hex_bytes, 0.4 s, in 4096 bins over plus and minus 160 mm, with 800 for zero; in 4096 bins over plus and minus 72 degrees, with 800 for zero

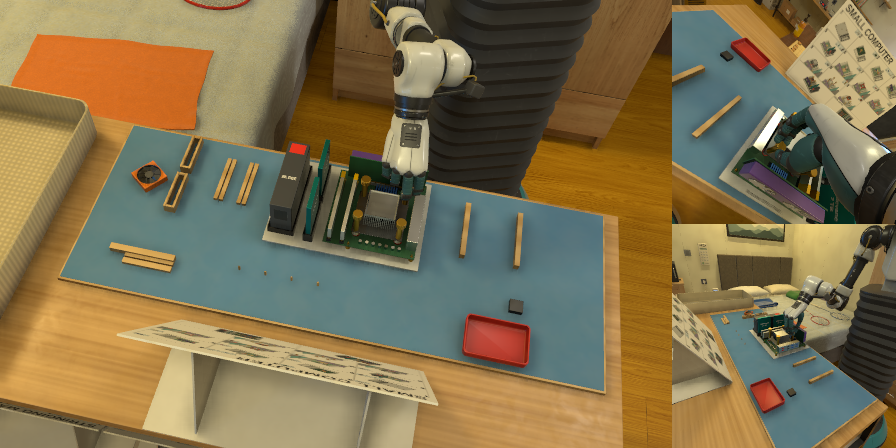R 182 1015 764, 1 100 0, -9 0 -100, 8, tips 12 35 124, 24 56 125, 7 60 125, -10 40 59, -21 40 54. Base. Camera 1113, 4 83 55, 100 -5 0

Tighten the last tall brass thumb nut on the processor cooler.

800805801802804B8DFFF8147E28158048208097FB7F27FB80280E7E57F78157DE800800800
